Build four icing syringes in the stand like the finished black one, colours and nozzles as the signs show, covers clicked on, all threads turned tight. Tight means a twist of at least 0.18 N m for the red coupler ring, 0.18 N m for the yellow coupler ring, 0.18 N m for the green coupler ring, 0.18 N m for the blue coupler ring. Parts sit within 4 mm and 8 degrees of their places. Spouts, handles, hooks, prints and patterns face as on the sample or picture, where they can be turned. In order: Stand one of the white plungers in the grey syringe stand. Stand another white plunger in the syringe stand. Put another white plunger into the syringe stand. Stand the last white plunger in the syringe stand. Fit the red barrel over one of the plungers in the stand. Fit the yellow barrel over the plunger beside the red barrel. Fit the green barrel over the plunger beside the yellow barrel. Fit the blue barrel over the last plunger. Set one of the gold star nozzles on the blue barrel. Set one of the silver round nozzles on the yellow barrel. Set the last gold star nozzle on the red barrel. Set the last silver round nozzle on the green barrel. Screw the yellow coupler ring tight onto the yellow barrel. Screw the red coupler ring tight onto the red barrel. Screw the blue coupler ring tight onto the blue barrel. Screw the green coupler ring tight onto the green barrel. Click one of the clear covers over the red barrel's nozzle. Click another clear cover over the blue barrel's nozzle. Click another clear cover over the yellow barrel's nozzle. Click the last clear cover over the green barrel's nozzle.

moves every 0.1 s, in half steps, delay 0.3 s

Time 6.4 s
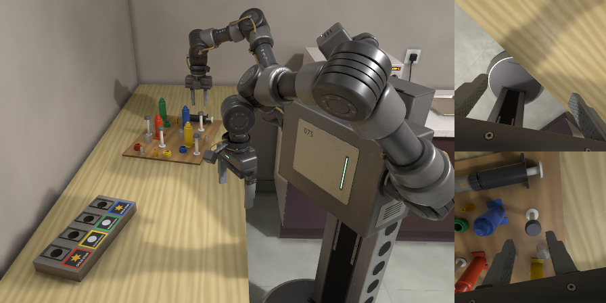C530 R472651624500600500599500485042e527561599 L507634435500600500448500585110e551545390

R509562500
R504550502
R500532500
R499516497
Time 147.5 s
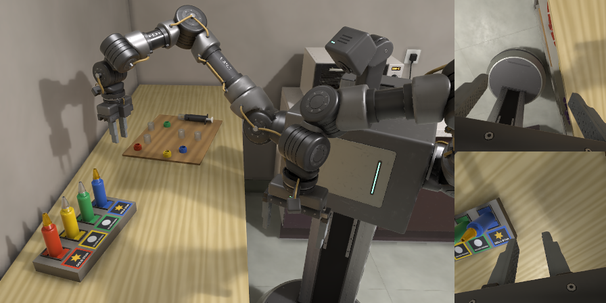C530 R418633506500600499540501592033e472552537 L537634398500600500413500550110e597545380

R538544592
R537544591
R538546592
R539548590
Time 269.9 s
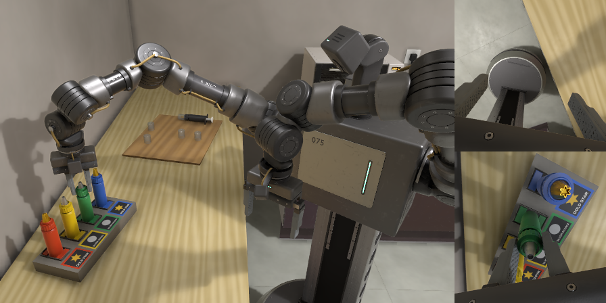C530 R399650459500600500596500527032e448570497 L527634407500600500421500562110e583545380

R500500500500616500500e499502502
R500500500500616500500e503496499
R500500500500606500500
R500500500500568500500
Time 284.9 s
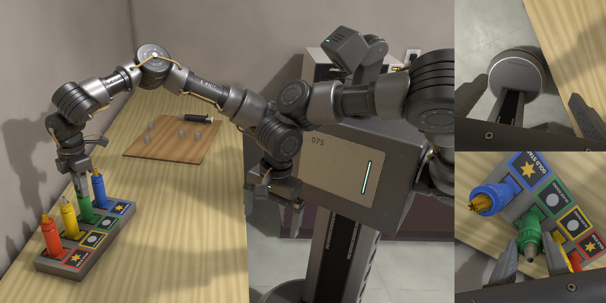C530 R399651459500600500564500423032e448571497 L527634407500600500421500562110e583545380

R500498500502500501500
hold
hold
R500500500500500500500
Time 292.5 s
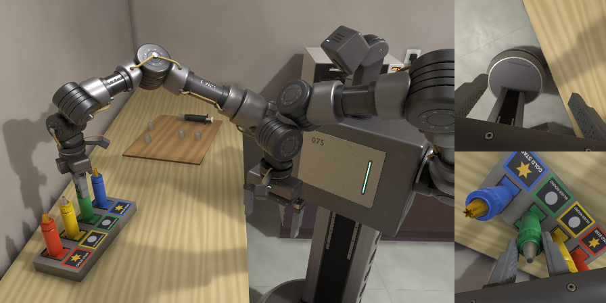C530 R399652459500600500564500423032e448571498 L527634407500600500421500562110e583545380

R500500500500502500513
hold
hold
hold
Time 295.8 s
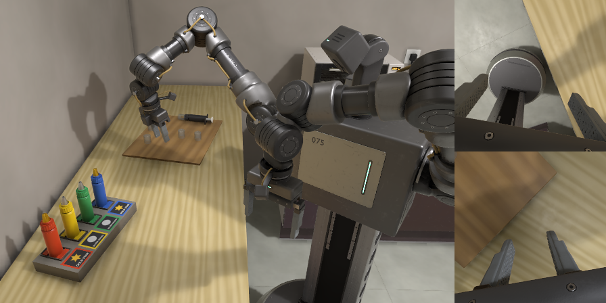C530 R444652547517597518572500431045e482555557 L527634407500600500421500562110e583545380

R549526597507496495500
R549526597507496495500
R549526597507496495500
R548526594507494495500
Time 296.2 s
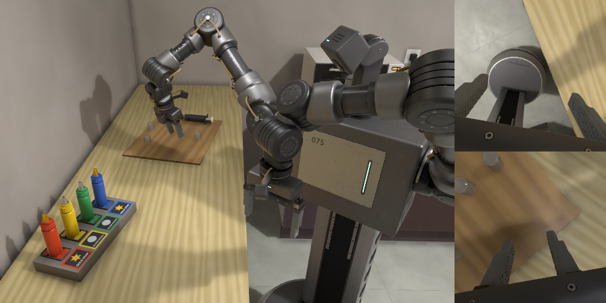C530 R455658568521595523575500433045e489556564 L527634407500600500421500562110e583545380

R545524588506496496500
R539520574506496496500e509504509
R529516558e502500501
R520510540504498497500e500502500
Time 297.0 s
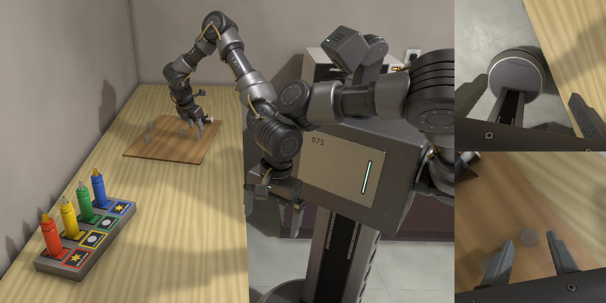C530 R471668601525592531578500437045e496559571 L527634407500600500421500562110e583545380

hold
hold
R501510498
R501520498
R498524499
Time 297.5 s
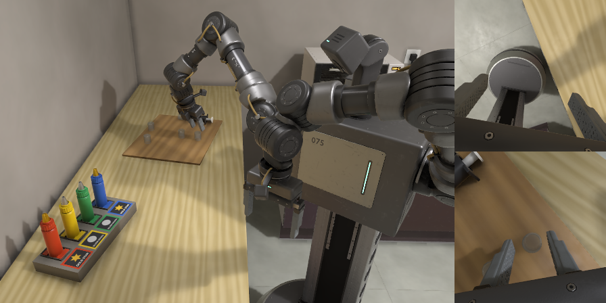C530 R472668602526591531578500437045e496559571 L527634407500600500421500562110e583545380

R498524499
R500526500502500501500
R502528501
R500524500
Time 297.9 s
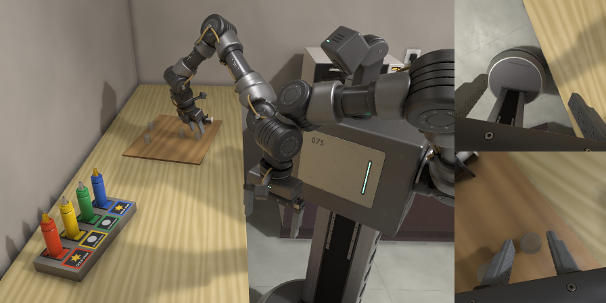C530 R472672602526591531578500437045e495562572 L527634407500600500421500562110e583545380

R500516500
hold
hold
hold
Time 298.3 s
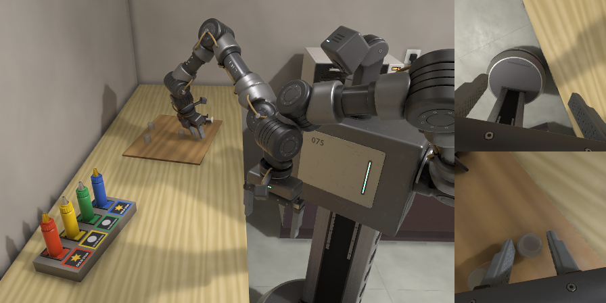C530 R472677602525591532578500437045e493565573 L527634407500600500421500562110e583545380

R501498498500500500460
R500500500500500500460
R500500500500500500460
R500500500500500500460
R500500500500500500470
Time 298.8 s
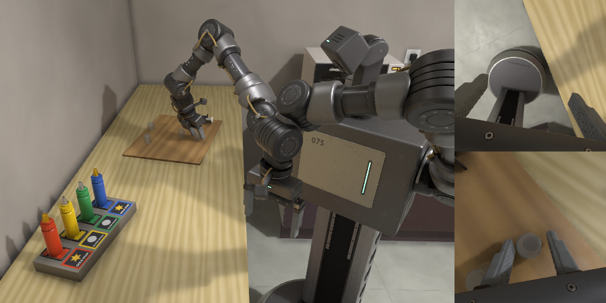C530 R472678602525591532578500437045e492566574 L527634407500600500421500562110e583545380

hold
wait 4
R496484487500494500500
R486468470500486500500
R472460445500472500500
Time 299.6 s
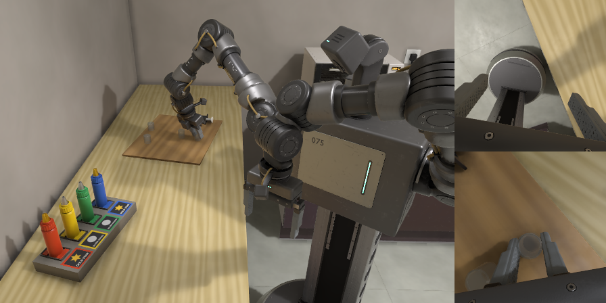C530 R472678602525591532578500437029e492566574 L527634407500600500421500562110e583545380

R462462424500462500500
R456464410500458500500
R452464406500456500500
R452464406500454500500
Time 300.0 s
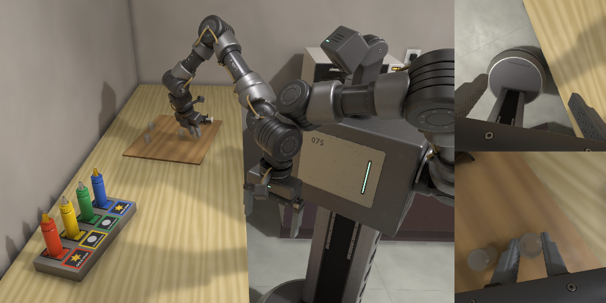C530 R469673596522591534584500446029e493561571 L527634407500600500421500562110e583545381

R452464406498454499500
R451464403498454499500
R451464403500454500500
R451466403500454500500
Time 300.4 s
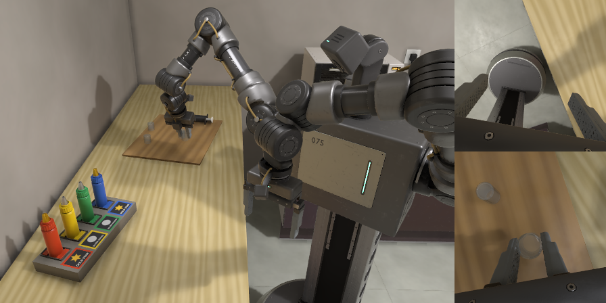C530 R459665577510591540597501475029e489555563 L527634407500600500421500562110e583545381

R451464403500452500500
R451464403498454499500
R454464402497454501500e478500477
R452464401499454502500e477504479
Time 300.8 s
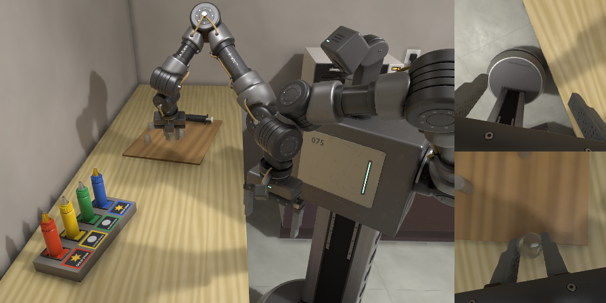C530 R449658557497591541600500508029e484551554 L527634407500600500421500562110e583545381

R451464403499454502500e478494464
R451466403500454500500
R451464398498454499500
R451464398498454499500e477500466
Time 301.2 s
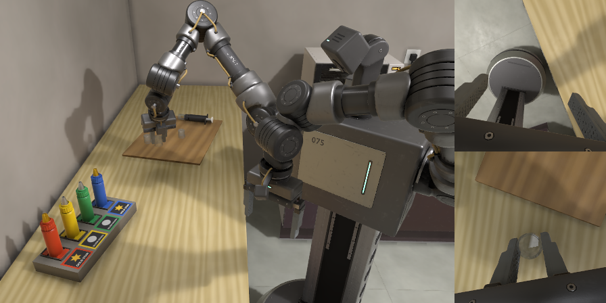C530 R439650536483591537591500541029e480549548 L527634407500600500421500562110e583545380

R452464401499454502500e478502468
R453464404499454502500
R453464399499454502500e481498459
R454464398500454500500e476506463
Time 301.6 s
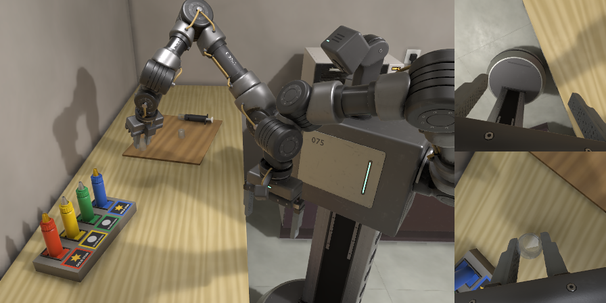C530 R429643515473591530573499569029e475546538 L527634407500600500421500562110e583545380

R454466398500454500500
R453474399498452499500e476506459
R454482398497452501500e468516461
R454492393497452501500e462526460
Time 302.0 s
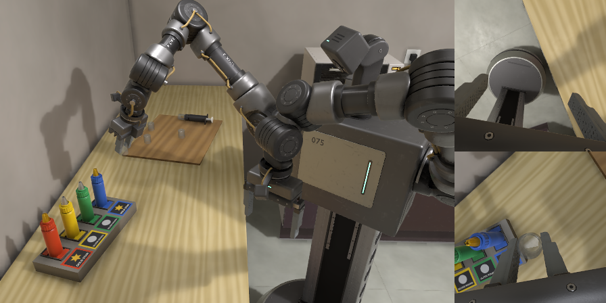C530 R419635494464591519546499589029e471546529 L527634407500600500421500562110e583545381

R452498392499452502500e463528454
R451500394499452502500e468524448
R452500392499450502500e468528445
R456500394499450502500e471528442
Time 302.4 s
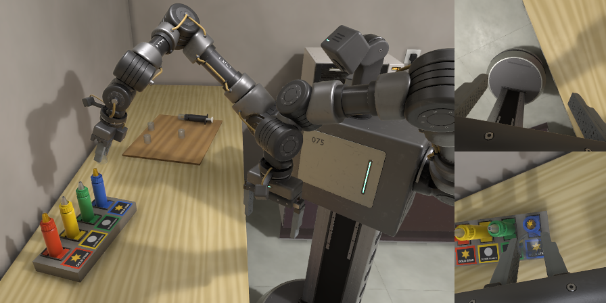C530 R409631472460591506513500599029e465549520 L527634407500600500421500562110e583545380

R456502394499452502500e477526436
R455506396498452499500e476532434
R458512402498456499500e476536434
R465516419499462502500
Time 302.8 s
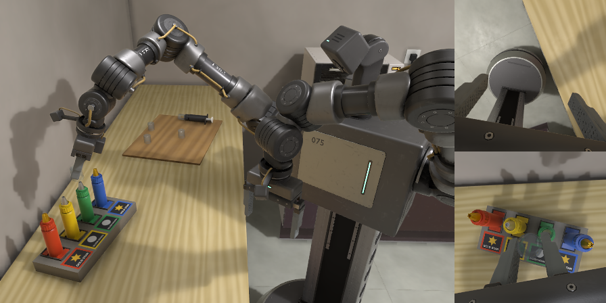C530 R399631450460591492478499598029e459554508 L527634407500600500421500562110e583545380

R473514439499470502500
R483510460499480502500
R490504477499490502500
hold
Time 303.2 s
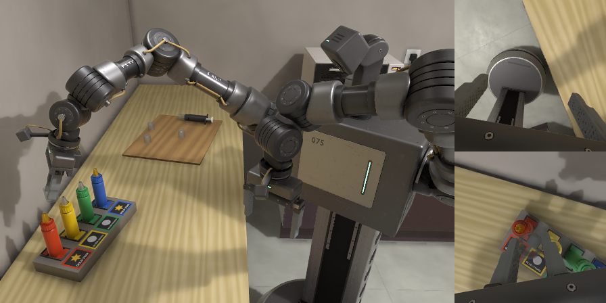C530 R391634430465592480449500586029e454561493 L527634407500600500421500562110e583545380

R499500497
R500500500500500500500
hold
hold
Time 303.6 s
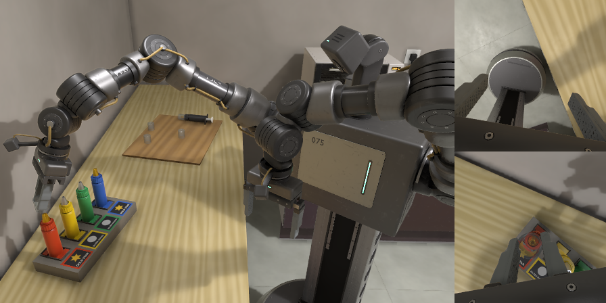C530 R389635424467591476441500581029e454563488 L527634407500600500421500562110e583545380

R502504501
R504512502
R501520503
R500528500
R500532500
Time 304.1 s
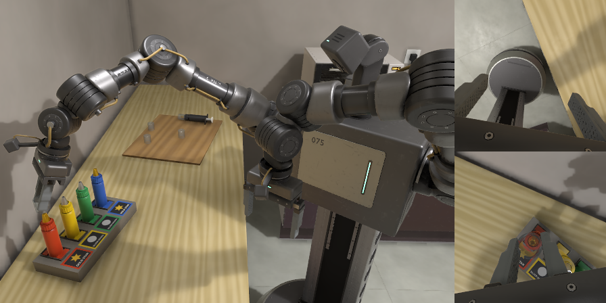C530 R389636424467591476441500581029e454563488 L527634407500600500421500562110e583545380

R502532501
R502528501
R502524501
R500514500
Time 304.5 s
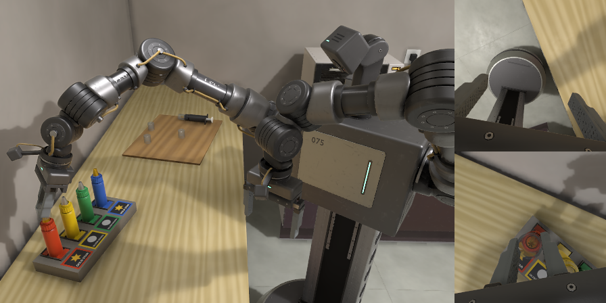C530 R389642424467591476441500581029e452565488 L527634407500600500421500562110e583545380

hold
R500508500
hold
hold
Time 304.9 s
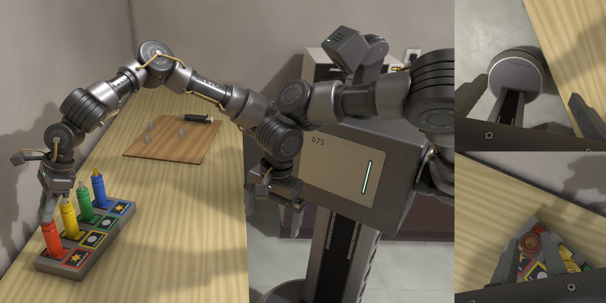C530 R389645424466591476441500581029e451567489 L527634407500600500421500562110e583545380

R500514500
R500522500
R500528500
R500534500
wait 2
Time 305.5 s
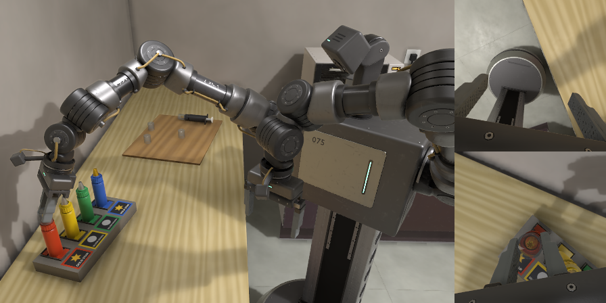C530 R389645424466591476441500581029e451567489 L527634407500600500421500562110e583545380

R499518502
R499504502501500494515
R499502502
R500502500501500498500
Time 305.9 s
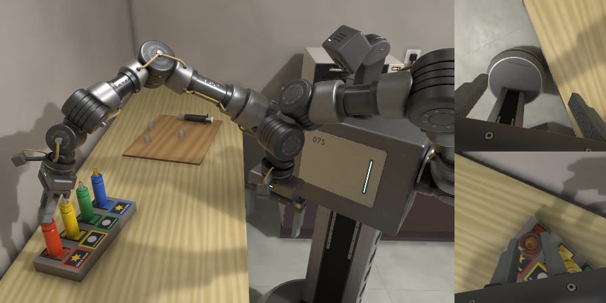C530 R389645424465590475441499581029e451567489 L527634407500600500421500562110e583545380

hold
hold
hold
hold
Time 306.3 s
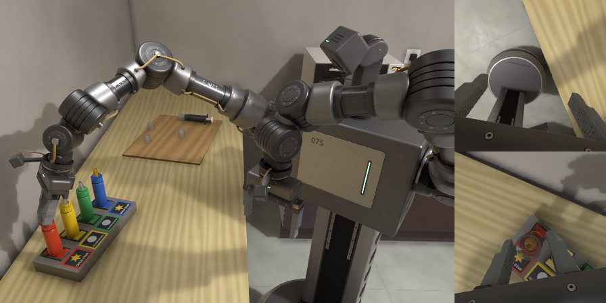C530 R388646424467591476441500581044e451567489 L526634407500600500421500562110e583545380

R500478500
R501450503
R503422511500502500500
R506414528501504498500
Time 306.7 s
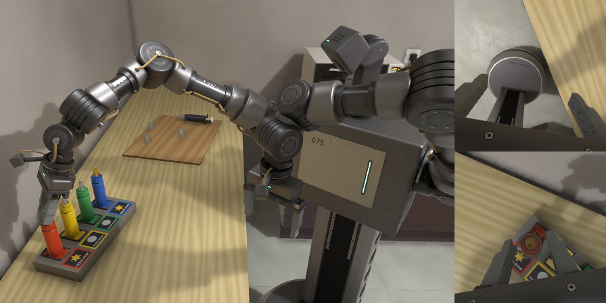C530 R389645424467591476441500581044e451567489 L527634407500600500421500562110e583545380

R511434562502510496500
R516466596505516494500e510476568
R517488616505520494500
R517498619504520493500
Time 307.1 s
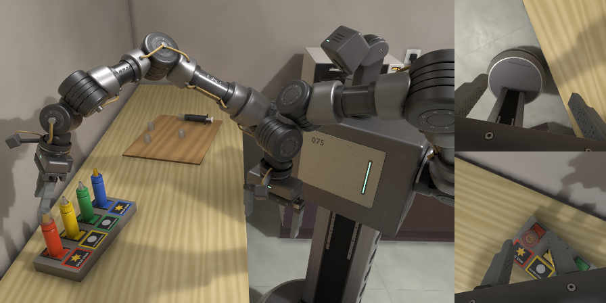C530 R389631427467591476442500582044e455560490 L527634407500600500421500562110e583545380

R520504618505522491500
R521504617505522491500
R519506616505522491500
R518506617505520491500
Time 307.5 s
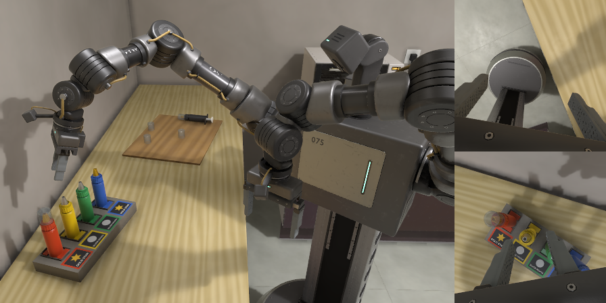C530 R392627448468593483453500588044e457557507 L527634407500600500421500562110e583545380

R520506618505520491500
R521506617504520493500e526502572
R520514614504520493500e532496564
R520522614502520492500e532500561
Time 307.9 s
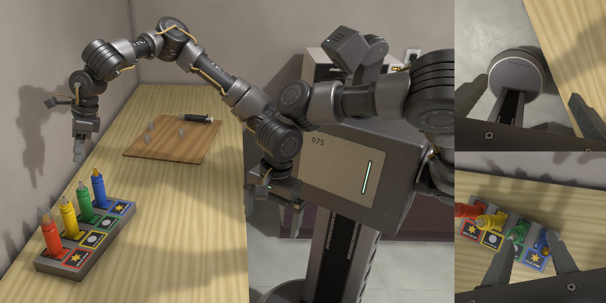C530 R396628472472595490467500594044e459558524 L527634407500600500421500562110e583545380

R519530611503520490500e529504558
R518536613503522490500e524512558
R518538610502520492500e523518557
R520538609502520492500e528510550
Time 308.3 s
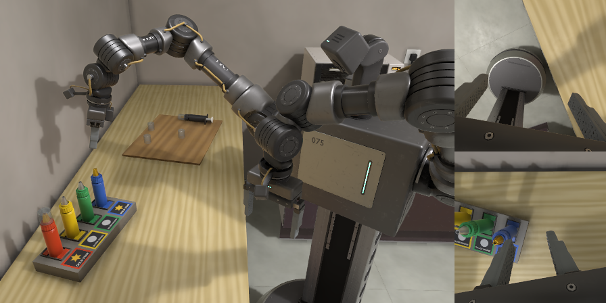C530 R400630496476597495480501598044e465558539 L527634407500600500421500562110e583545380

R521536608502520492500e527508543
R521534608502520492500
R519536607502518492500
R518538608501518494500
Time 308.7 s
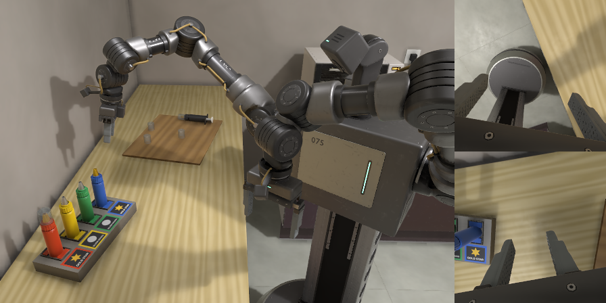C530 R404638519482598498495501600044e470561551 L527634407500600500421500562110e583545380

R518538610501520494500
R518536608499520493500
R519534607500520491500
R519536607500520491500
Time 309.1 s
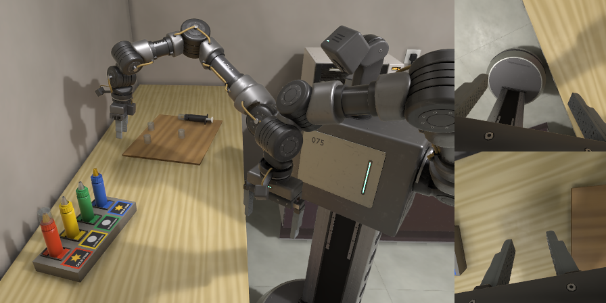C530 R408646542487599501509501600044e475565560 L527634407500600500421500562110e583545380

R519536607499520493500
R519536607499518493500
R519536604499518493500
R517534594499518493500
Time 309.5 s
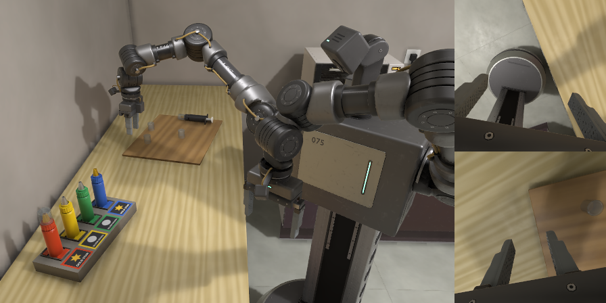C530 R412654565493600501523500597044e478570566 L527634407500600500421500562110e583545380

R513538572500514496500
R508540549501508498500
R505534525501504498500
R502520510
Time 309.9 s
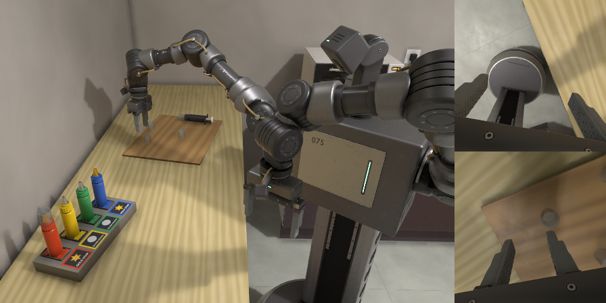C530 R416661586499600500536501593044e476576568 L527634407500600500421500562110e583545380

R500510500
hold
hold
hold
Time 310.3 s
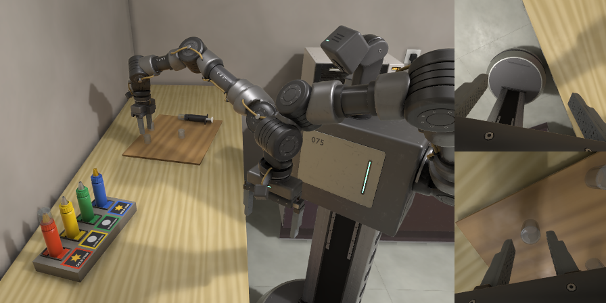C530 R417668593500600500540500592044e474581569 L527634407500600500421500562110e583545380

R503510499
R504522500
R504526500
R502522501
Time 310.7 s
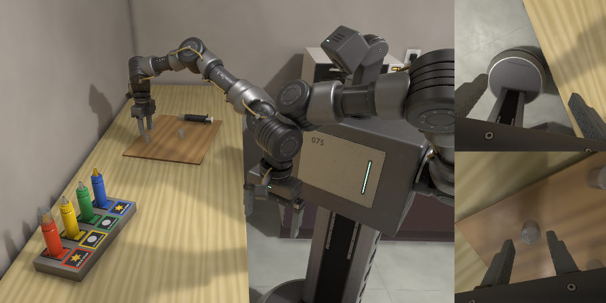C530 R417669593500600500540500592044e474581569 L527634407500600500421500562110e583545380

R502526501
R500528500
R501524498
R500516500
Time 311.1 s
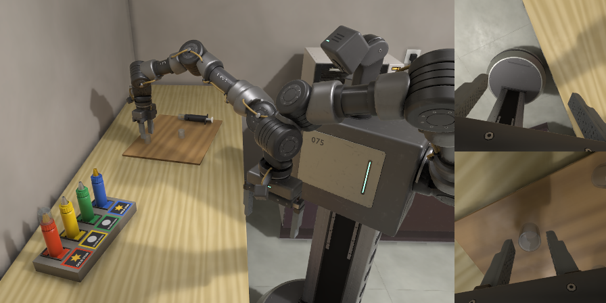C530 R418674593500600500540500592044e474584570 L527634407500600500421500562110e583545380

hold
hold
hold
R500500500500500500460
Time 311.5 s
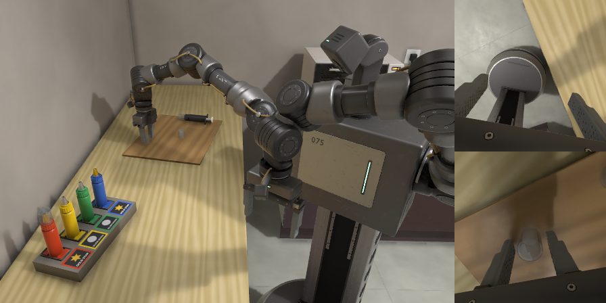C530 R417679593500600500540500592044e474587571 L527634407500600500421500562110e583545380

R500500500500500500460
R501500498500500500460
hold
R502498501500500500470
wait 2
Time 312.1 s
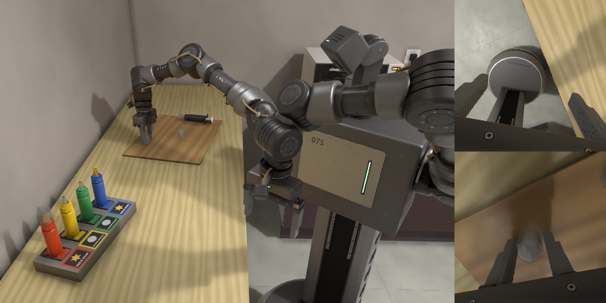C530 R417679593500600500540500592030e473587571 L527634407500600500421500562110e583545380

hold
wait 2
R498482486
R496466469
R494458441
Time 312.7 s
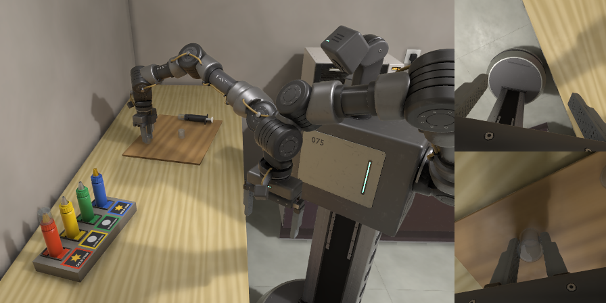C530 R418679593500600500540500592029e474587571 L527634407500600500421500562110e583545380

R493460418
R489458402
R489458400e497484489
R488460397e492484485
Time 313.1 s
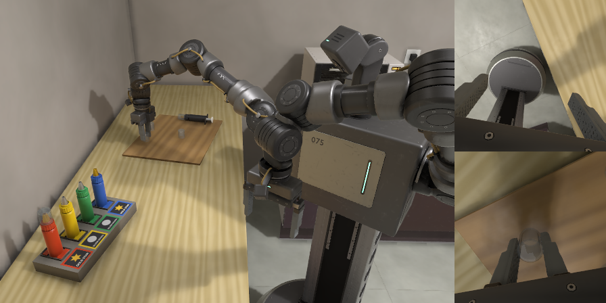C530 R417673587500600500540500592029e475583570 L527634407500600500421500562110e583545380

R488460397e487472473
R490460398e486466466
R490458398e484458456
R490458398e481464454
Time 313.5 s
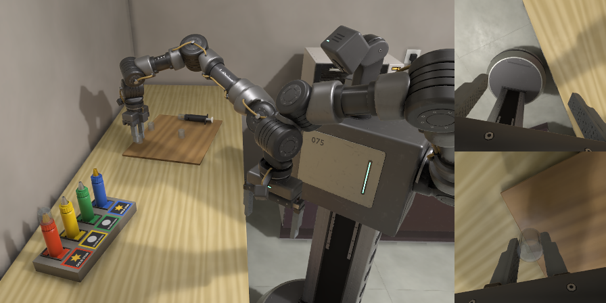C530 R414665567500600501540500592029e474578568 L527634407500600500421500562110e583545380

R490458398e479470453
R489460400e481462445
R489460400e479462440
R487458399e480466438
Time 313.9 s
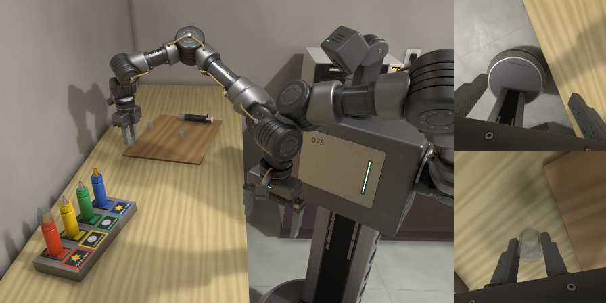C530 R412656545500600501540499592029e470570559 L527634407500600500421500562110e583545381

R488458397
R488460397
R489460400
R489458400
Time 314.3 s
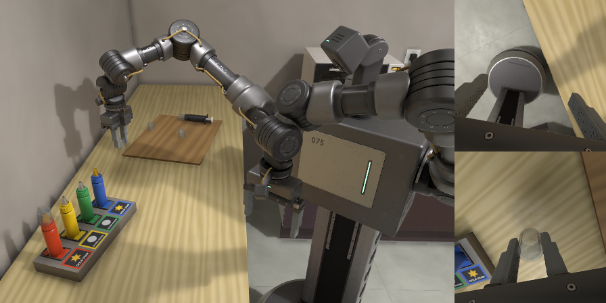C530 R410648524500600501540499592029e466563547 L527634407500600500421500562110e583545381

R489460400
R489466400
R489478404e485494425
R490492418e482504439
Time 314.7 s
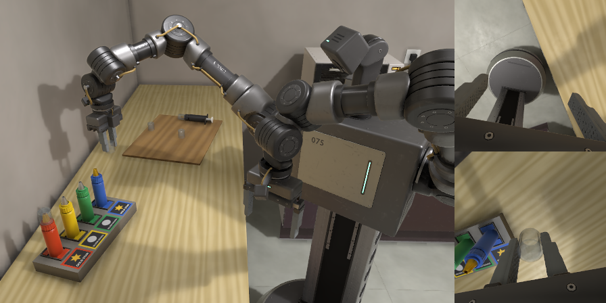C530 R407639503500600501540499592029e462557531 L527634407500600500421500562110e583545381

R492504437e486506452
R494508459
R497506476
R501502489
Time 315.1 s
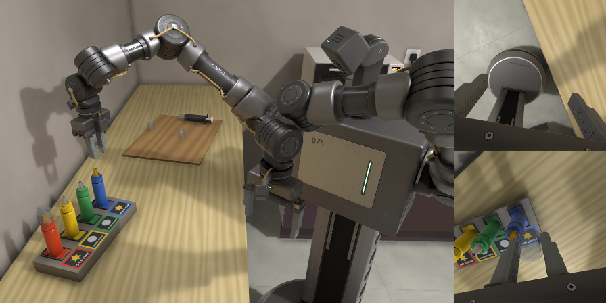C530 R405635483500600501540499592029e459555515 L527634407500600500421500562110e583545381

R501500498
hold
hold
hold
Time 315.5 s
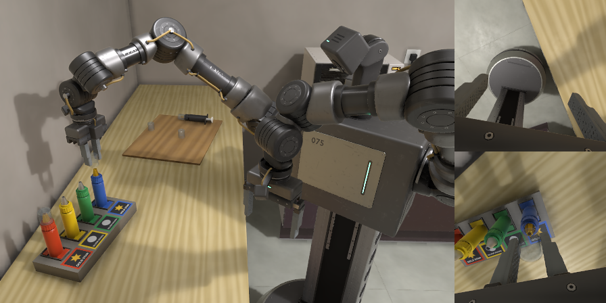C530 R404636477500600500540500592029e458556511 L527634407500600500421500562110e583545381

R500502500
R501508498
R501518498
R500526500
R500530500
